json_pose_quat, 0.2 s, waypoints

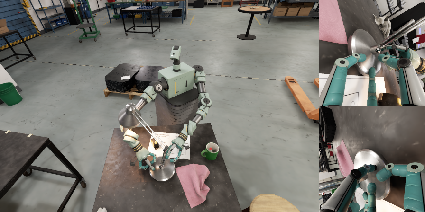R 552 -545 884, 68 21 -70, -73 9 -68, 10, tips 0 0 147, 17 9 109, -17 10 109. L 544 -422 889, 31 -90 -30, 10 -28 95, 34, tips 0 26 147, 22 -12 147, -22 -12 146. Camera 1010 -690 1819, -67 34 -66, 50 87 -6
{"right": {"position": [0.552, -0.545, 0.884], "rotation": [0.342, -0.651, 0.653, -0.180], "gripper": 0.010, "thumb": [0.000, 0.000, 0.147], "index": [0.017, 0.009, 0.109], "middle": [-0.017, 0.010, 0.109]}, "left": {"position": [0.544, -0.422, 0.889], "rotation": [0.584, 0.795, 0.135, 0.097], "gripper": 0.034, "thumb": [0.000, 0.026, 0.147], "index": [0.022, -0.012, 0.147], "middle": [-0.022, -0.012, 0.146]}}

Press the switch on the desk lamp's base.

{"right": {"position": [0.552, -0.545, 0.891], "rotation": [0.341, -0.651, 0.654, -0.178], "thumb": [0.000, 0.000, 0.146], "index": [0.016, 0.010, 0.108]}, "left": {"position": [0.544, -0.422, 0.888], "rotation": [0.582, 0.796, 0.136, 0.096], "gripper": 0.037, "thumb": [0.000, 0.025, 0.147], "index": [0.023, -0.015, 0.147], "middle": [-0.022, -0.015, 0.147]}}
